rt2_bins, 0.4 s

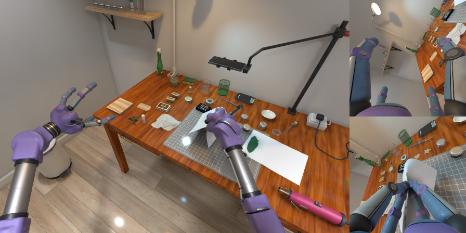R 720 -363 157, 82 -24 -52, -51 12 -85, 0, tips 0 -7 180, 11 4 183, 2 12 183, -10 1 183. L 780 225 296, 80 -60 -7, -58 -73 -37, 195, tips 0 110 179, 110 0 179, 0 -110 179, -110 0 179. Camera 101 -17 785, 72 -15 -68, -20 -98 0

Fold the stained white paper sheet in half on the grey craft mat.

0 136 137 135 186 77 118 255 128 128 128 128 128 128 128 128 128 128 128 128 128 128 128 128 128 128 0 128 128 128 128 128 128 128 128 128 128 128 128
